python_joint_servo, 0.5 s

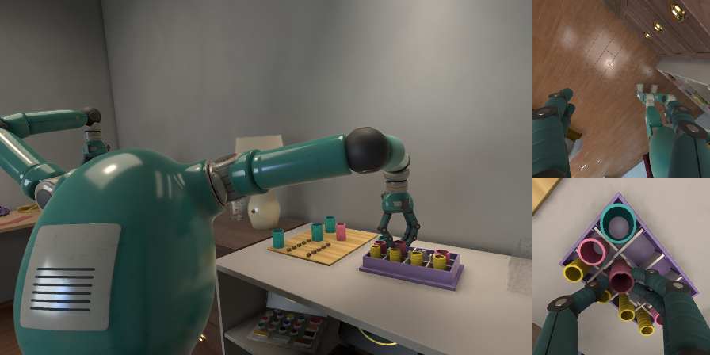R joints 123 135 -115 95 98 -79 53, 264 -663 85, 0 -2 -100, 34 -94 2, 28, tips 0 -24 145, 12 21 147, -12 21 146. L joints 32 124 12 107 -52 97 -60, 376 379 300, 0 0 -100, 0 -100 0, 126, tips 0 75 145, 12 -74 147, -12 -74 147. Torso joints 408. Base. Camera -668 -456 404, 98 18 -12, 17 -98 -7
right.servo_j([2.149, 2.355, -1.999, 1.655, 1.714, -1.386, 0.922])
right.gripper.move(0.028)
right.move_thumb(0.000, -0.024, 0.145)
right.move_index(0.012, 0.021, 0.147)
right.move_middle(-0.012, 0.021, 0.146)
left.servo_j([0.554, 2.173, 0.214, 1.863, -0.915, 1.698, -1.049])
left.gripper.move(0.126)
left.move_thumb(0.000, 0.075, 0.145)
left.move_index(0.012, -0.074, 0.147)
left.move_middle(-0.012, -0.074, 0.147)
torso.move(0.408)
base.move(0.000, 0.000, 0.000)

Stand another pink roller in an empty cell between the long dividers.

right.servo_j([2.171, 2.354, -2.042, 1.654, 1.704, -1.361, 0.923])
right.gripper.move(0.013)
right.move_thumb(0.000, -0.015, 0.143)
right.move_index(0.012, 0.013, 0.145)
right.move_middle(-0.012, 0.015, 0.144)
left.servo_j([0.553, 2.174, 0.215, 1.863, -0.914, 1.697, -1.049])
